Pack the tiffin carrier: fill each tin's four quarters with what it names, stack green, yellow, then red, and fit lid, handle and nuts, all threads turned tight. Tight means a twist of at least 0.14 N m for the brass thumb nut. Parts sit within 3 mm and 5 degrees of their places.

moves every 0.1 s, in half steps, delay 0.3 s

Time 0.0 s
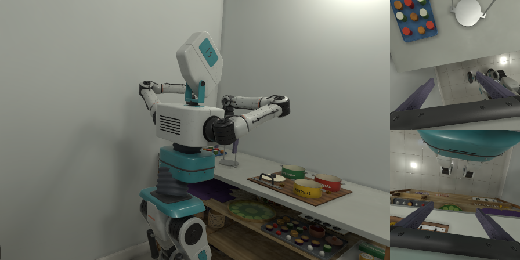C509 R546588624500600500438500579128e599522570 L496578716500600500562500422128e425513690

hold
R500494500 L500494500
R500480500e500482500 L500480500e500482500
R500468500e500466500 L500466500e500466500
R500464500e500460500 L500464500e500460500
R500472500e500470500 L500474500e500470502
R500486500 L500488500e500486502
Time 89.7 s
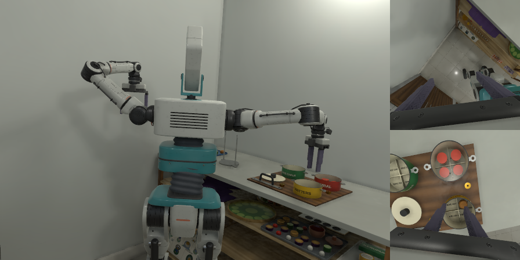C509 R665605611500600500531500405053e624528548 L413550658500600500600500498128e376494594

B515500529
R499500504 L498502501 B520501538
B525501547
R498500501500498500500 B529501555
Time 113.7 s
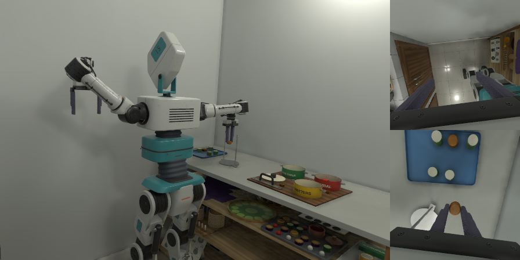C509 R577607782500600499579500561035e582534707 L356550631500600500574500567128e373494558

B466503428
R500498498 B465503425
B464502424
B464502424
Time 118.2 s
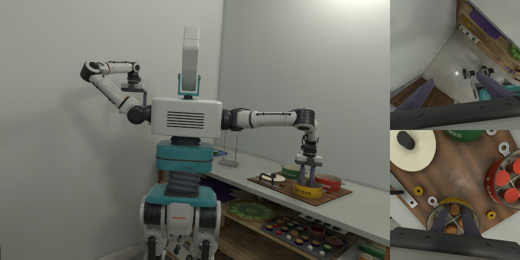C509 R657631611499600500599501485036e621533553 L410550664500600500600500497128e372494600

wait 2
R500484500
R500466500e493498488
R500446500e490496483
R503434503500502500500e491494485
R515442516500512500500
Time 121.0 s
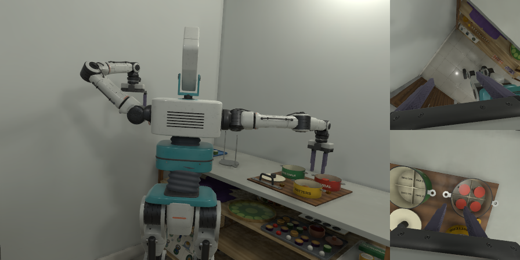C509 R682616637499600500562500421051e630540584 L410550664500600500600500497128e372494600

R499500504 B516501534
R499500504 L498500500 B520501543
B524501551
B527501558
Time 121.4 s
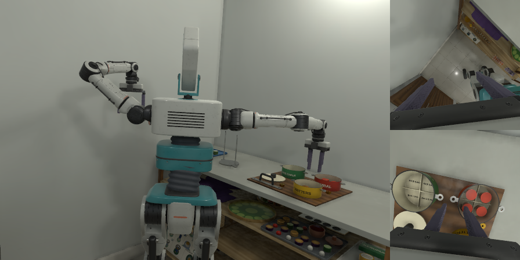C509 R680616648499600500565501424051e630540592 L407550663500600500600500501128e371494598

R500500502 B530502564
B532502569
R498498501 L498502500 B534502573
B536502576
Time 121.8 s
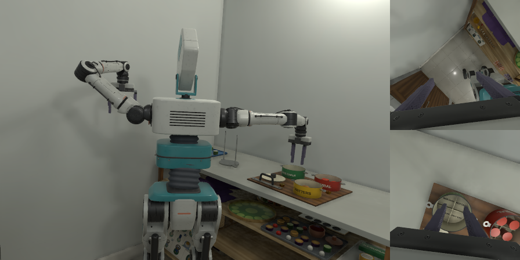C509 R669616681499600500574501433051e626540624 L396550660500600500599500514128e369494589

B537503578
L498500500 B536503578
R498500500 B536503577
B535503575
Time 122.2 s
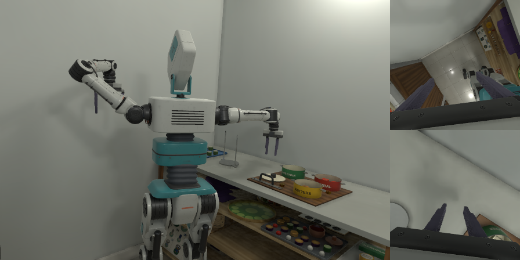C509 R636615738499600500589500454051e611540668 L378550650500600500593500538128e368494577

B533502572
L500500500 B531502567
B529502561
R502498499 B525501554
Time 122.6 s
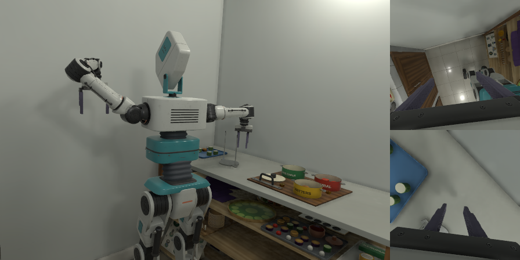C509 R592616784500600499597500476051e585541710 L362550637500600500581500559128e371494563

L500500500 B521501547
R504500499 B518501538
B514500529
L500500502 B509500520
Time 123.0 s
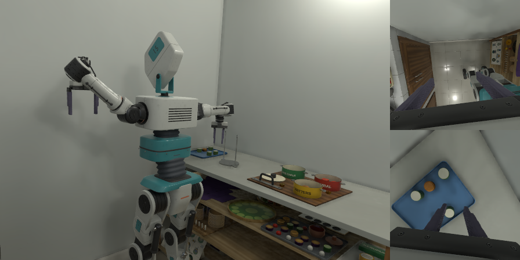C509 R550616812500600499600500495051e557540738 L352550624500600500568500573128e375494553

B504500510
R505500497
hold
hold
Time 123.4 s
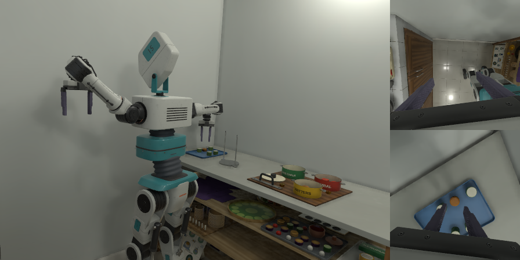C509 R527616823500600499600500505051e541540750 L348550617500600500561500579128e378494548

hold
hold
hold
R502520500
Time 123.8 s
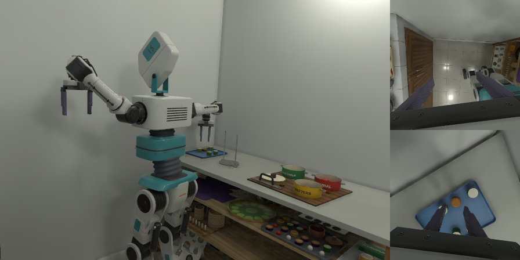C509 R527616823500600499600500505051e541540750 L348550616500600500560500580128e378494548

R504542501500502500500
R504560501
R504566501500502500500
R504556501
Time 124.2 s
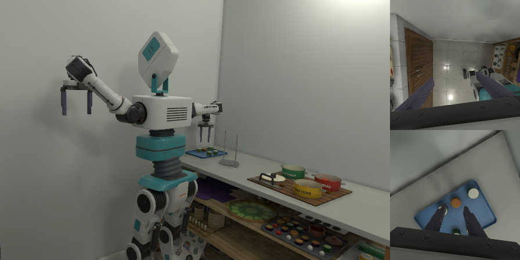C509 R527619823500600499600500505051e541540750 L348550616500600500560500580128e378494548

R502540500
R500520500
hold
hold
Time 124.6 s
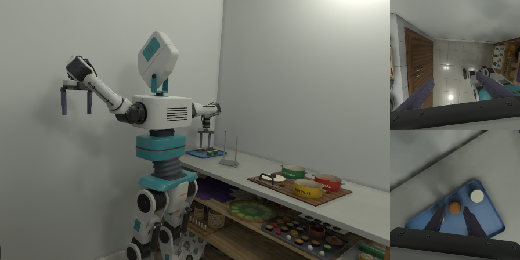C509 R528632823500600499600500504051e538542752 L348550616500600500560500580128e378494548

R500500500500500500484
hold
hold
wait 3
R500498500
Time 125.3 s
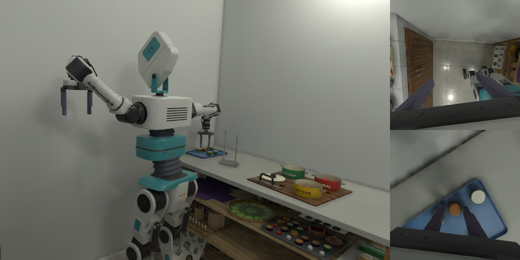C509 R528633823500600499600500504051e538543752 L348550616500600500560500580128e378494548

R500488500
R500476500
R500464500
R499452496500502500500
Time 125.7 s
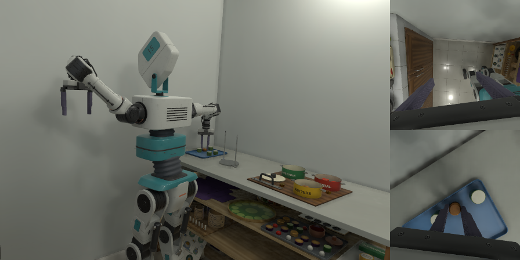C509 R528633823500600499600500504036e538543752 L348550616500600500560500580128e378494548

R499444477500510500500
R500444457500520500500
R500454442500528500500
R499466438500530500500e545474451
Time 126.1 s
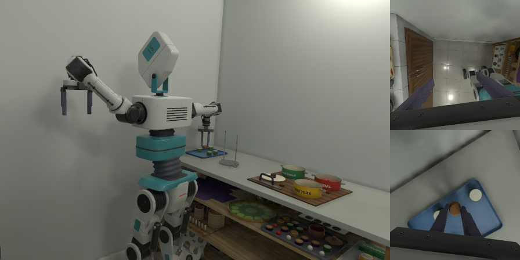C509 R528625823500600499600500503036e540541751 L348550616500600500560500580128e378494548

R498478440500528500500e538480456
R498484448498524501500e531488458
R499488463498518501500e519490472
R500492475498512501500
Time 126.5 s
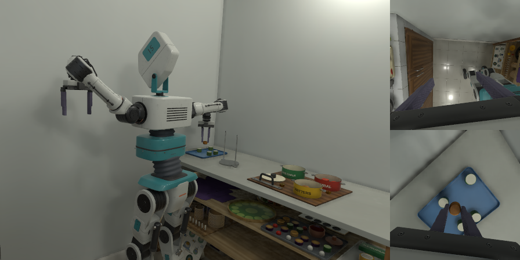C509 R528615812500600500599500484036e550535741 L348550616500600500560500580128e378494548

R499498487
R499500498500502500500
hold
hold
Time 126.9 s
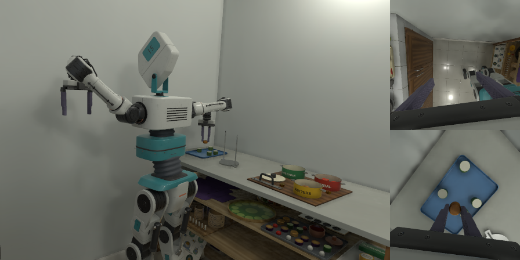C509 R528612803500600500595500470036e555532734 L348550616500600500560500580128e378494548

hold
R500500500
R502500500
hold
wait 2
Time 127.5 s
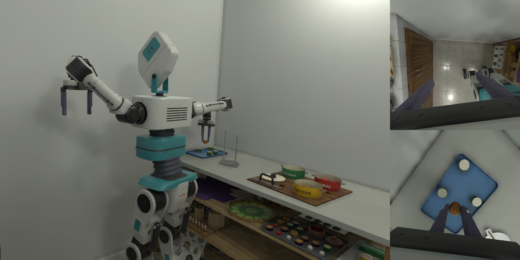C509 R528612802500600500595500469036e555532733 L348550616500600500560500580128e378494548

B499500498
B497500492
B494500483
R502500499 B490500473
B487500465
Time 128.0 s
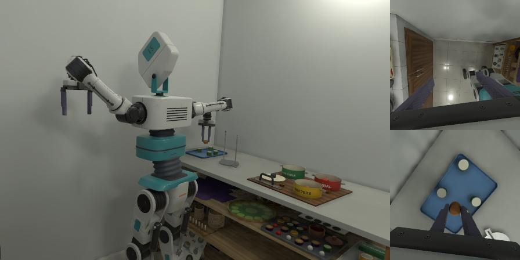C509 R529612802500600500595500469036e556532733 L348550617500600500561500579128e378494548

R503500497 L502500500 B484501457
R502500499 B481501450
L500500500 B479501443
B477501437
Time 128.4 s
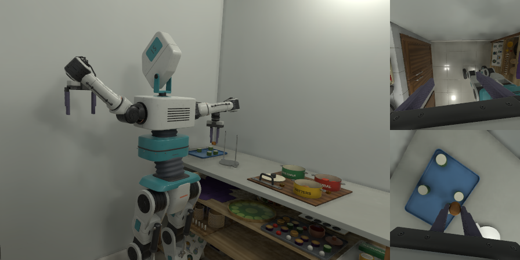C509 R548612792500600500592500460036e566532723 L351550625500600500568500574128e375494553

B475502432
R500498498 L500500500 B474502428
L500500500 B473502424
B472502422
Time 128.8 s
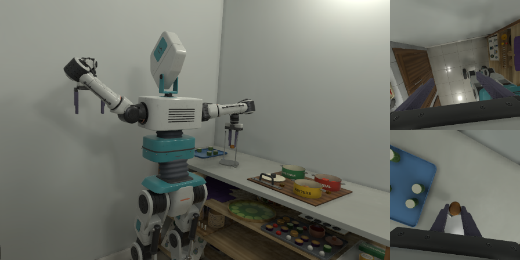C509 R583612768500600500583500444036e587531698 L359550639500600500580500560128e369494564

B471502421
R500500498 B471502421
B471502421
R500500500 B472502423
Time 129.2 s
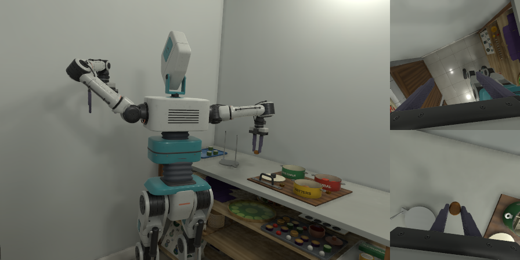C509 R620612728500600500567500426036e608531659 L372550656500600500592500539128e364494580

B473502427
B475502431
B477502435
B479501441
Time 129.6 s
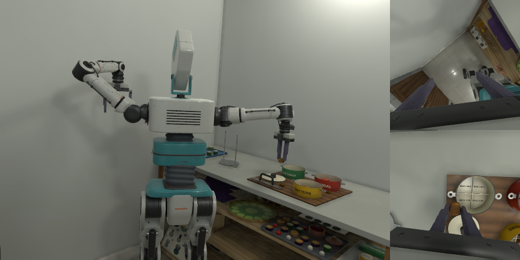C509 R648612678500600500548500412036e619531615 L389550669500600500599500516128e364494597

R500500502 B481501448
R500500502 B483501455
L498500500 B486500462
R500498502 B490500471
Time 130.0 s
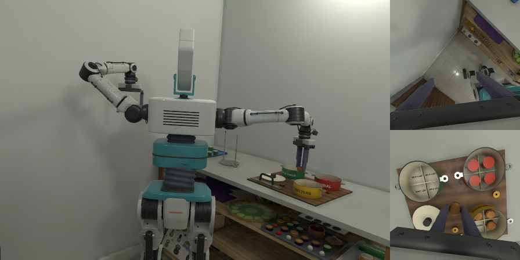C509 R660612635500600500530500404036e619531577 L405550676500600500600500496128e366494612

B493500480
R499500504 B496500488
R499500504 L498500500
L498500500
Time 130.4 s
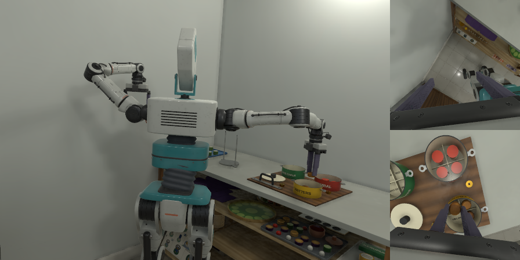C509 R664612611500600500519500402036e616531555 L414550679500600500599500486128e369494619

hold
hold
hold
R488498497500506500500
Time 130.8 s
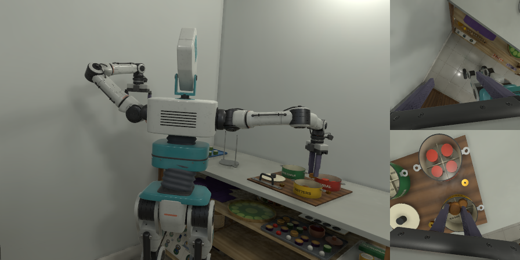C509 R664612609500600500518500402036e616532552 L415550679500600500599500484128e369494621

R473496491500514500500
R458496486500522500500
R447498483500528500500
R442502484500530502500
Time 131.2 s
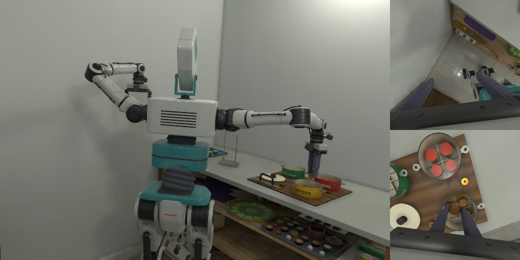C509 R662612608500600500515500401036e615531551 L415550679500600500599500484128e369494621

R447506483500528502500
R462514489501520502500
R477520492501512502500e493504488
R490514498500506500500
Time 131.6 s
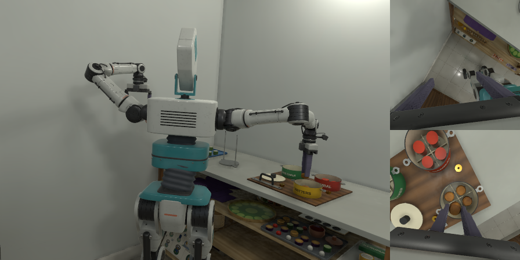C509 R650612605500600500493500400036e611527544 L415550679500600500599500484128e369494621

hold
hold
hold
R500520500
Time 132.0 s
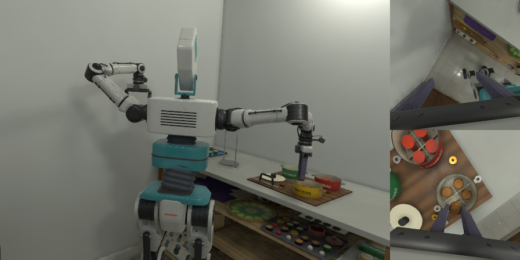C509 R646615603500600500485500401036e608527541 L415550679500600500599500484128e369494621

R500542500
R500556500
R500560500
R500548500
R500534500500500500509
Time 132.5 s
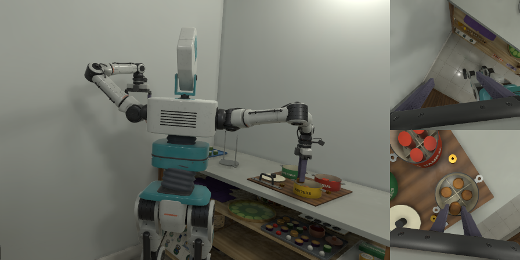C509 R646620603500600500485500401036e609527542 L415550679500600500599500484128e369494621

R500518500
hold
hold
hold
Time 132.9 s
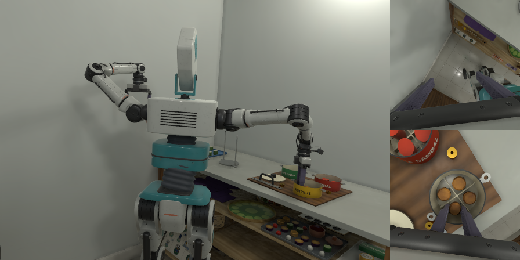C509 R646630603499600500485500401036e612529546 L415550679500600500599500484128e369494621

hold
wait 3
R500484500e494504490
R500466500
R500446500
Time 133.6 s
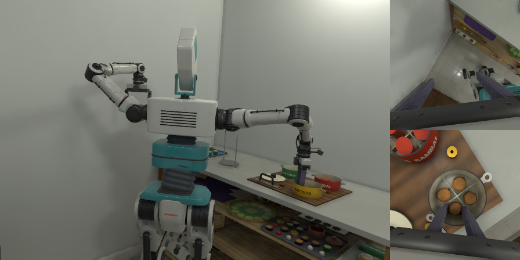C509 R646631603500600500485500401045e612529546 L415550679500600500599500484128e369494621

R500430500
R504416507500502500500
R508408516500504500503e497496497
R511408523500506502500
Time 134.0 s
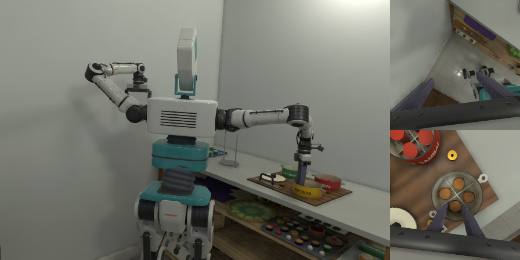C509 R646624603500600500485500401045e610528543 L415550679500600500599500484128e369494621

R514408528500506502505
R515408530500508500500
R515410532500508500500e520506528
R513416530500508500500
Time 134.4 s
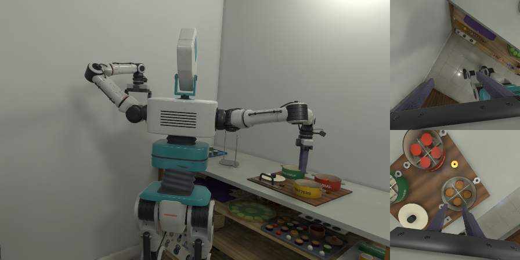C509 R648604606500600500483500402045e609526542 L415550679500600500599500484128e369494621

R514424528500508500503
R511444521e515492530
R507464514500502500500e507484520
R502484507500502500500e502486511
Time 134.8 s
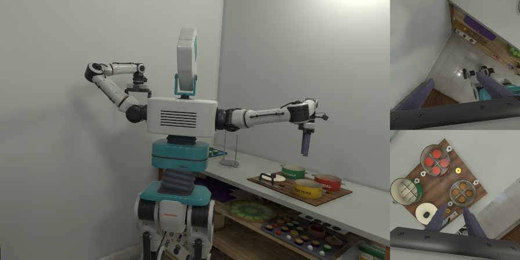C509 R651584613500600500477500403050e613526548 L415550679500600500599500484128e369494621

R501496502
hold
hold
hold
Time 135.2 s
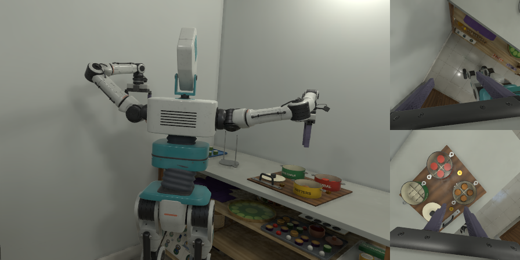C509 R652575616499600500474500403053e615524553 L415550679500600500599500484128e369494621

hold
R500500502
hold
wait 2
B501500502
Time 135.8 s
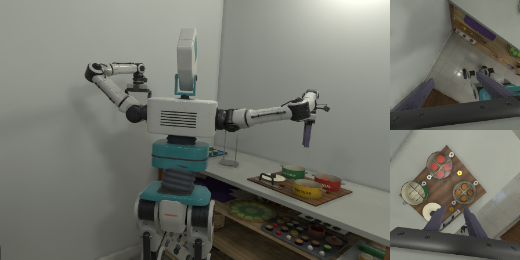C509 R652575616500600500474500403053e615524553 L415550679500600500599500484128e369494621

B503500509
B507500519
B510500529
R499500506 L498502501 B514501538
B517501546
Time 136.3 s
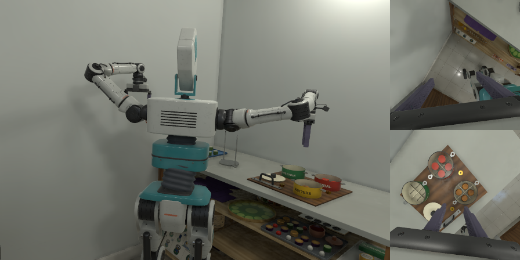C509 R652575618500600500475500403053e615524555 L414550679500600500599500485128e369494620

B519501554
L500500500 B521501561
R500500500 B523501567
R500500502 B525502571
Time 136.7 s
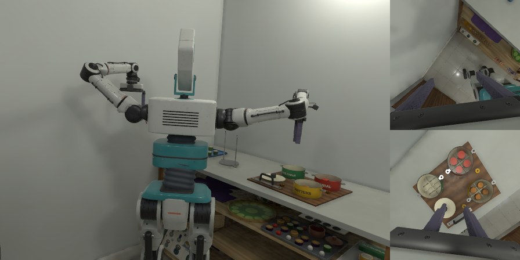C509 R647575643499600500486500401053e618524576 L404550676500600500600500497128e366494612

B526502575
L498500500 B527502577
B528502578
B528502578
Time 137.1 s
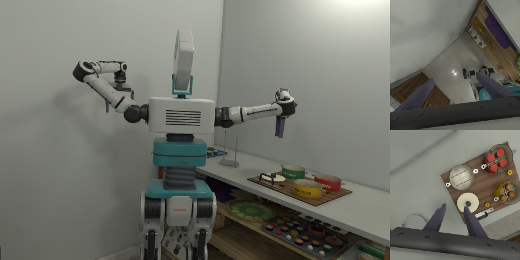C509 R633575685499600500507500400053e618524614 L388550667500600500599500517128e363495597

B527502577
R498500500 B526502574
B524502570
B522501565
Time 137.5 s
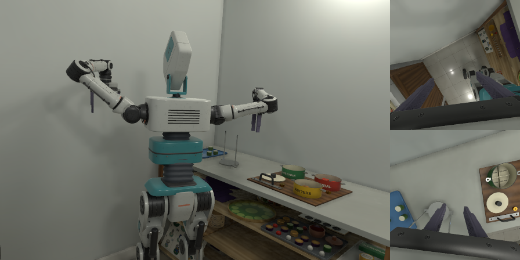C509 R608575725499600500528500404053e607524657 L373550655500600500593500538128e364495580

B521501559
R502500499 B519501552
B515501544
L500500500 B512500535
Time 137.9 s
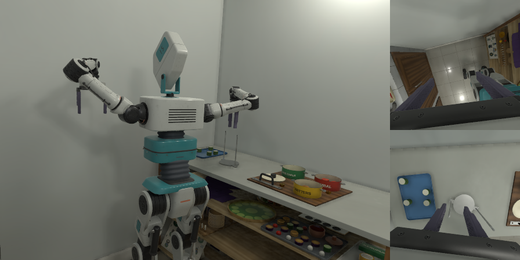C509 R570575764500600500551500414053e589524693 L359550638500600500580500559128e369495564

B509500526
R504500501 L501500502 B506500516
R504500499 B502500507
hold
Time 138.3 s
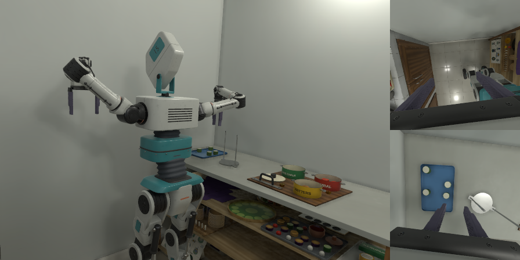C509 R544575781500600500562500422053e573524713 L353550626500600500571500570128e373495555

hold
hold
hold
hold
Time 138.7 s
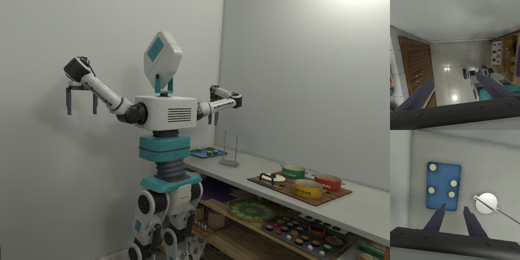C509 R539575784500600500565500424053e570524717 L352550624500600500569500572128e374494553

hold
R500518502
R497538503
R496558507500502500500
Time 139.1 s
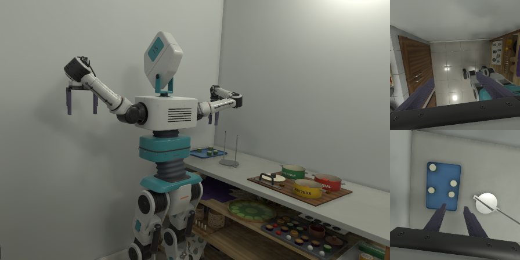C509 R539575784500600500565500424053e570524717 L352550624500600500569500572128e374494553

R496576509
R494588509500502500500
R494594509
R493594511500502500500
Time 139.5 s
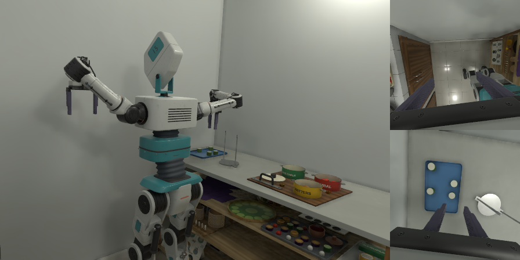C509 R539583785500600500564500423053e570524717 L352550624500600500569500572128e374494553

R493592511
R494588509502502500500
R494578507502502500500e494520517
R497556505
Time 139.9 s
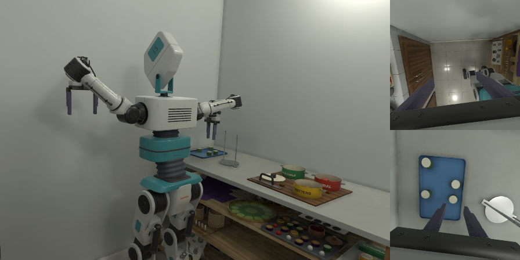C509 R537606787500600499563499422053e569526719 L352550624500600500569500572128e374494553

R497536505
R500518502
hold
hold
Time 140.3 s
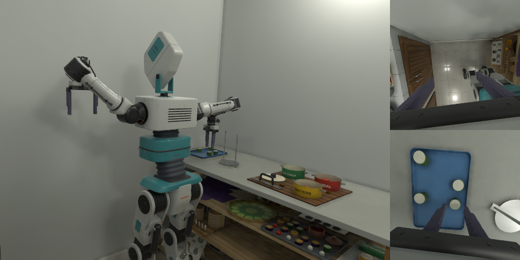C509 R536621789500600500562500422053e567530724 L352550624500600500569500572128e374494553

hold
hold
R500498500
R500498498
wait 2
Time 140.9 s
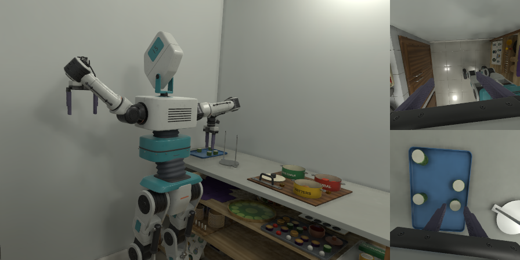C509 R536622789500600500562500422053e567530724 L352550624500600500569500572128e374494553

hold
R500512500500502500500
R502526500
R500534502
R500536502
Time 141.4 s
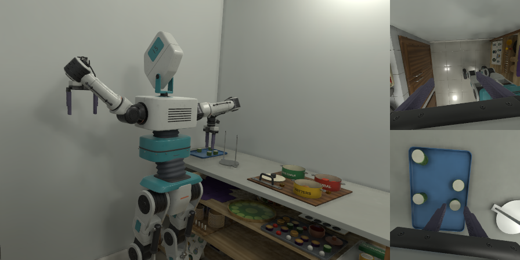C509 R536622788500600500562500422053e567530724 L352550624500600500569500572128e374494553

R502532500
R500524498
R498514500
hold
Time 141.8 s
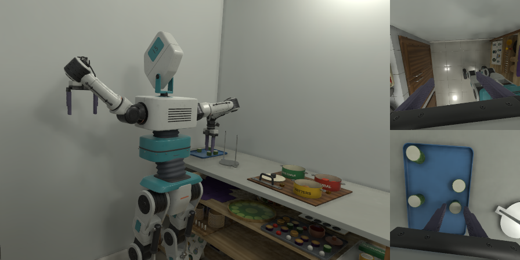C509 R536629789500600500562500421053e566532726 L352550624500600500569500572128e374494553

hold
R502498500500500500482
hold
hold
